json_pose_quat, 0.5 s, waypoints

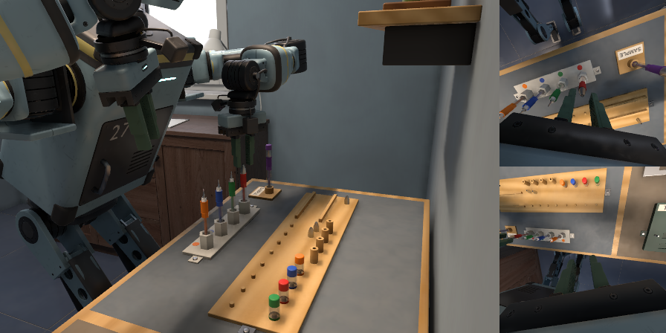R 357 -278 283, 0 25 -97, 24 -94 -24, 26. L 345 95 138, 0 0 -100, 53 85 0, 26. Base. Camera 742 -757 414, -39 87 -30, 92 40 -2
{"right": {"position": [0.357, -0.278, 0.283], "rotation": [0.123, -0.985, -0.121, -0.015], "gripper": 0.026}, "left": {"position": [0.345, 0.095, 0.138], "rotation": [0.002, -0.276, -0.961, 0.001], "gripper": 0.026}, "base": [0.000, 0.000, 0.000]}

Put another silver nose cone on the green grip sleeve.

{"right": {"position": [0.357, -0.278, 0.282]}, "left": {"position": [0.402, 0.130, 0.167], "rotation": [0.002, -0.123, -0.992, -0.003]}}
